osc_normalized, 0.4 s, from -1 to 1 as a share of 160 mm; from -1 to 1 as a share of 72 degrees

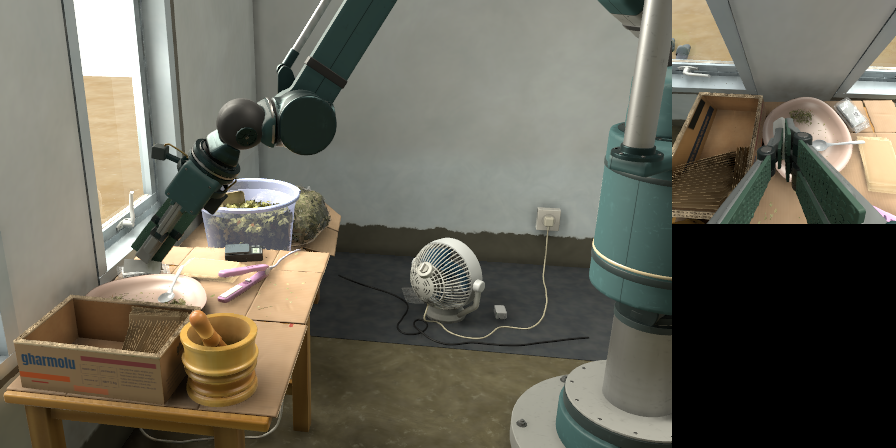R 436 978 160, 44 44 -79, 71 -70 1, 2. Camera -703 1375 642, 76 -54 -35, -58 -81 0

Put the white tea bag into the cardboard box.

[-0.299, 0.491, -0.004, -0.010, 0.011, -0.023, 1.00]
